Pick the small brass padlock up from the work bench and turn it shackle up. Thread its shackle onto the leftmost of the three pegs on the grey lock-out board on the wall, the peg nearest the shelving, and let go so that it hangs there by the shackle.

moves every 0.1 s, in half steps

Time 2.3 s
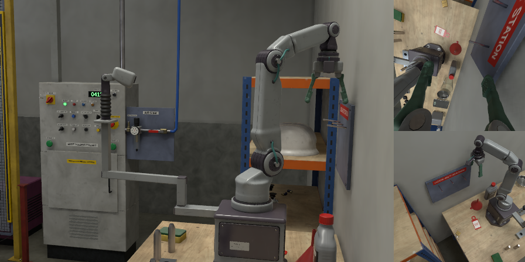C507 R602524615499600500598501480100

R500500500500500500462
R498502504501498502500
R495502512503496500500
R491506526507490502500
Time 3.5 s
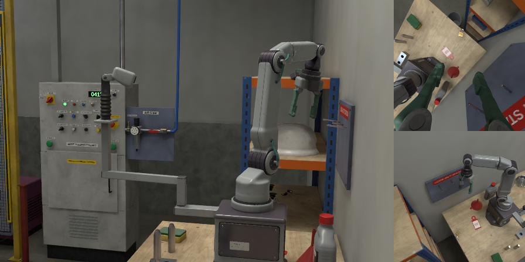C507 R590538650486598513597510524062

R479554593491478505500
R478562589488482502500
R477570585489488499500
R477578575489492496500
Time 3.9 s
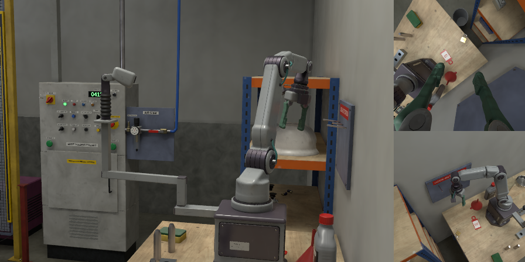C507 R585552669484599502593514534062

R476584567490494495500
R475592557493496495500
R476598546495500494500
R478602536496502493500
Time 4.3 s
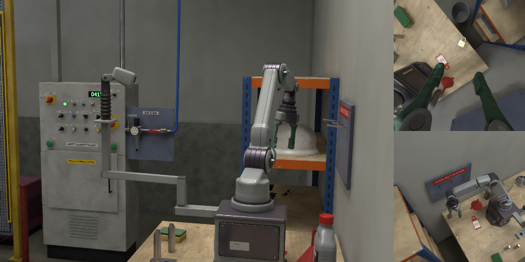C507 R579573680489599496593512536062

R479604531498504494500
R478606524498506494500
R479608515499506493500
R479608510499506493500
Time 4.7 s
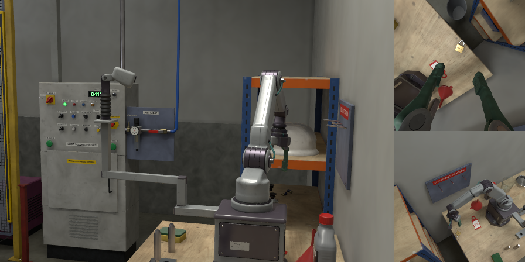C507 R574596684493600494594508532062

R480608507500508494500
R481610503503508495500
R482610500503508495500
R485608497503510495500
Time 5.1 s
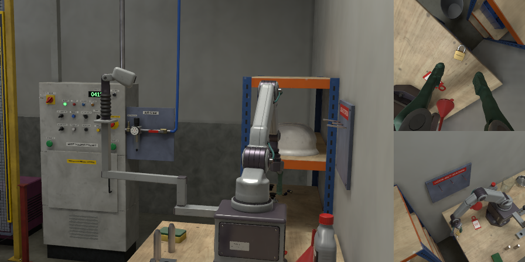C507 R570620684497600495596504526062

R487604498505510496500
R490592498506508498500
R494578500506506498500
R497556500505506496500
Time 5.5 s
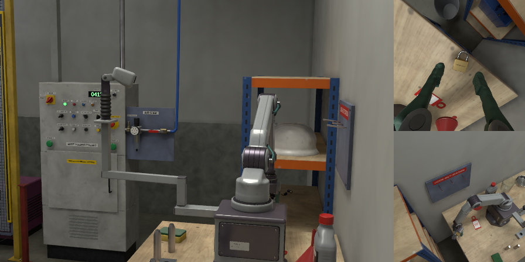C507 R569639684499600499598501520062

R497534500
R499516498
R500506500
R500502500
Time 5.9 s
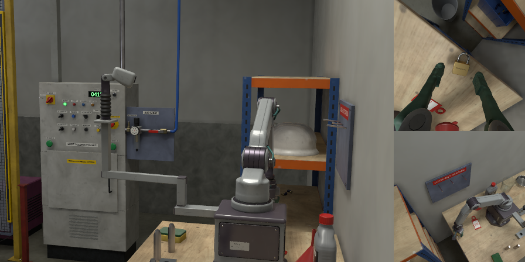C507 R568642684500600500598500519062

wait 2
R502500499
R505508496
R506518495
R506528495
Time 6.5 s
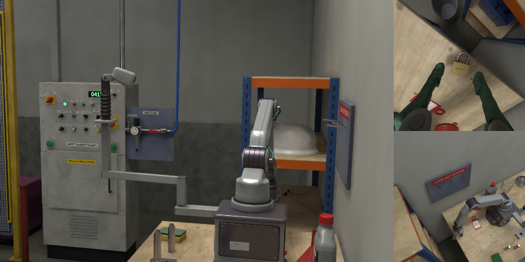C507 R569644683500600500598500519062

R506534495
R503532497
R502526499
R500520500
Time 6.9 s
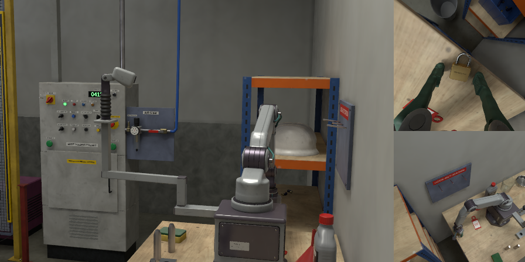C507 R570651682500600500598500520062

R501516502
hold
R500502500
R500500500500500500468
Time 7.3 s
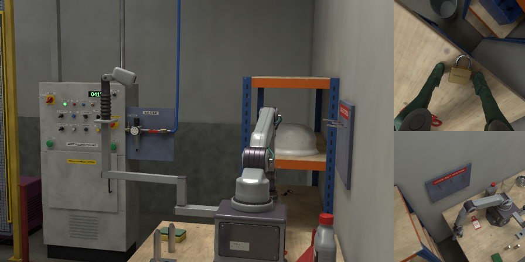C507 R570653683500600500598500519062

hold
hold
hold
hold
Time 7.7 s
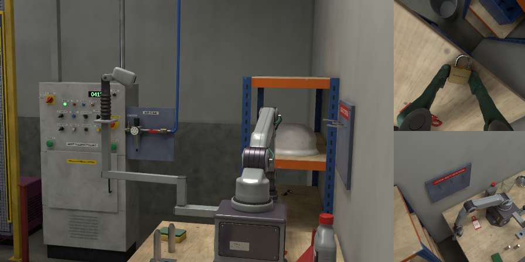C507 R570653683500600500598500519039

hold
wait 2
R500490500
R500476500
R504456499503502500500
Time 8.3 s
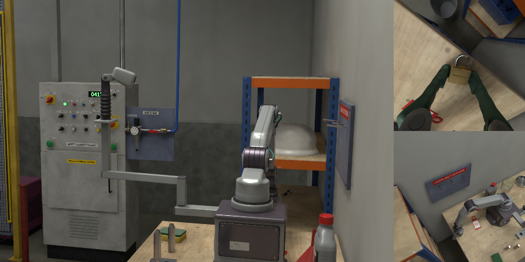C507 R570649683500600500598500519039

R509440498507506499500
R517442501514514498500
R525458505521522498500
R529478504525526495500
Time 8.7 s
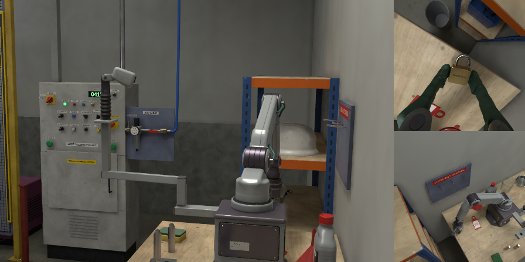C507 R574639683503599512600497507039

R529490504524528491500
R528496505522528489500
R528498502522528489500
R531498500521528488500
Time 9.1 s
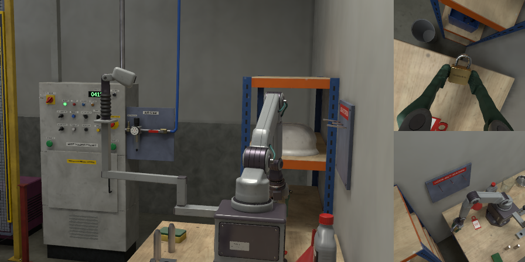C507 R580638684514595527598490485039

R528494500520528486500
R527492498518528485500
R526488499517528483500
R524484498517528483500
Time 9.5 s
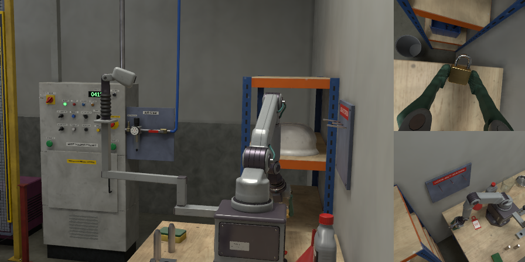C507 R586636684532588535591482463039

R523480496516528481500
R521476498517528480500
R521472498516526479500
R520466496516526479500
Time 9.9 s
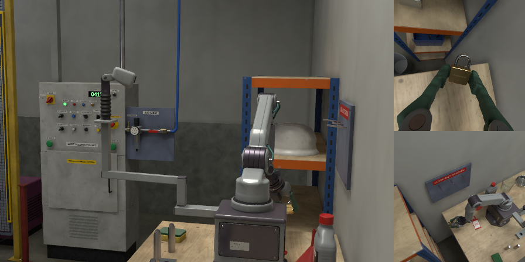C507 R591630683552577537578475443039

R522462495516526479500
R520458496516526479500
R520454496516526479500
R519450495515526477500
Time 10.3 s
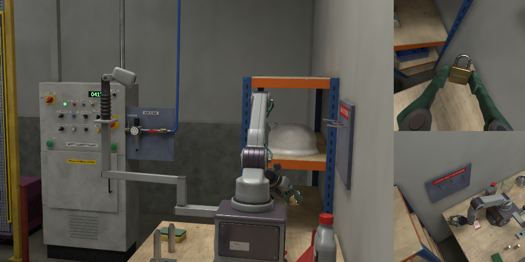C507 R596621682570563534561471426039

R519448495515526477500
R517446496518526477500
R517444496518526477500
R516440494516526479500
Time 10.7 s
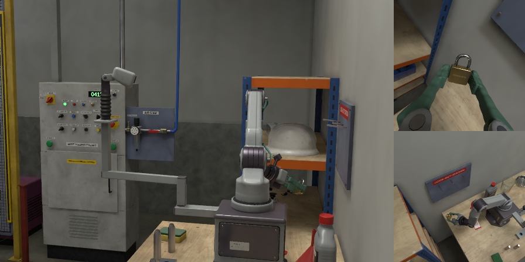C507 R600609681585546525541473413039

R516440494516526479500
R516438494516526479500
R513438494516526476500
R513436494516526476500
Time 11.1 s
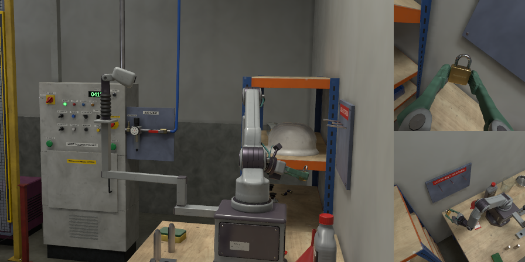C507 R603595679595529512519479404039

R513436494515526477500
R513434494515526477500
R512434493515524477500
R512436493516524479500
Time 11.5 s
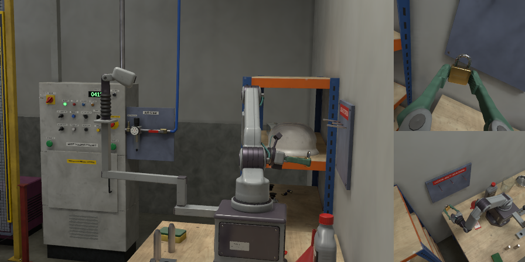C507 R606581678599512496498489401039

R512438493514524480500
R509448495511520483500
R506458495508516485500
R505472496507512489500
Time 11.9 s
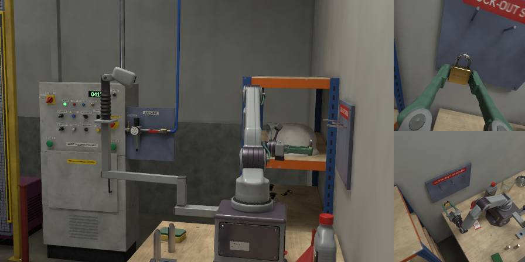C507 R607571677598502482482498402039

R503484497505506493500
R502492499
hold
hold
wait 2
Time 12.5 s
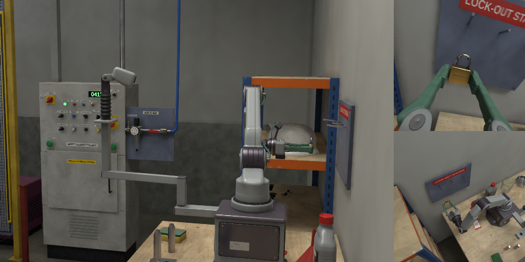C507 R608569677598500481481500402039

R501490502500502500500
R501476502
R503454500
R504436502
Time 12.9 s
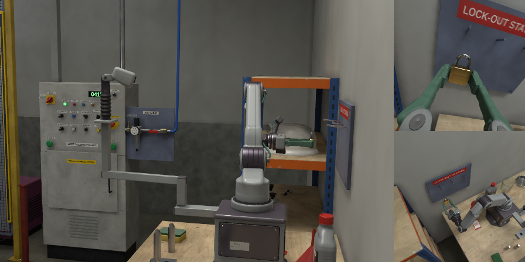C507 R608562677598500480480500402039

R507430502
R508432501
R514444498
R521458498
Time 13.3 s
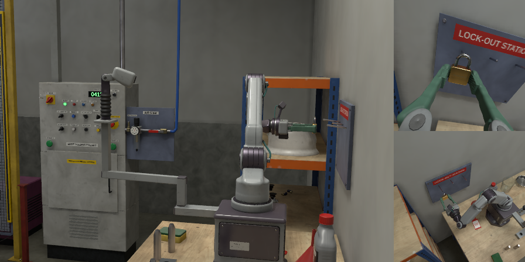C507 R611549677598500480480500402039

R527478495
R529494494
R527502495
R526504494
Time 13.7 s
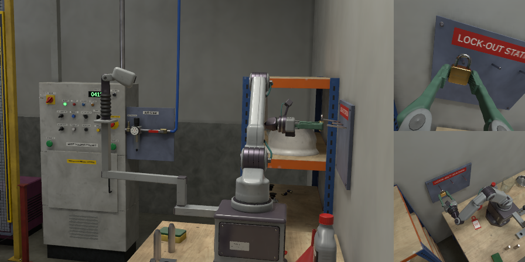C507 R617548676598500480480500402039

R527504495
R529502494
R529502494
R529504494
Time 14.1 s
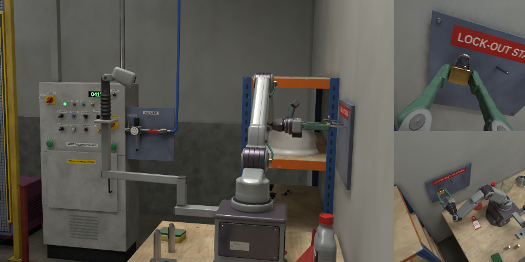C507 R623549675598500480480500402039

R525506495
R519506495
R512510498
R506510500
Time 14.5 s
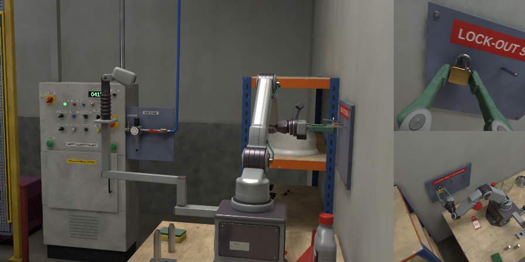C507 R626551674598500480480500402039

R503506500
hold
hold
hold
R499500498500500500523
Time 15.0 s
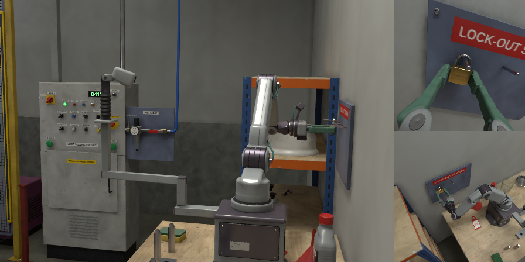C507 R627551674598500480480500402039

hold
R500500500
hold
R496500501
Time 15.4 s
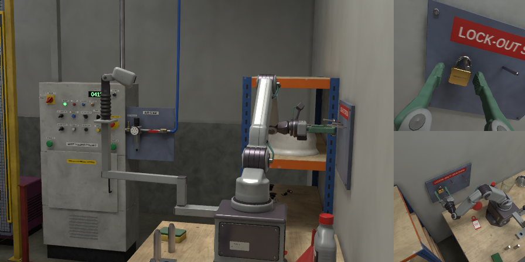C507 R627551674598500480480500402062

R487500503
R471500506
R451502510
R433502514
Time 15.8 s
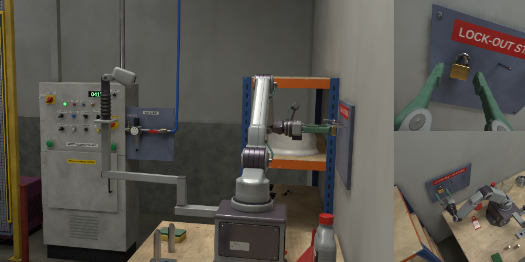C507 R620551675598500480480500402062

R420500517
R420500517
R431500514
R451500510
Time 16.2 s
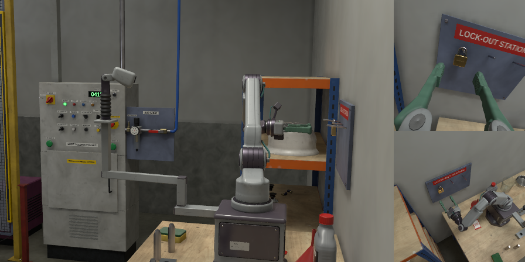C507 R604551679598500480480500402062

R468500506
R483500504
hold
hold
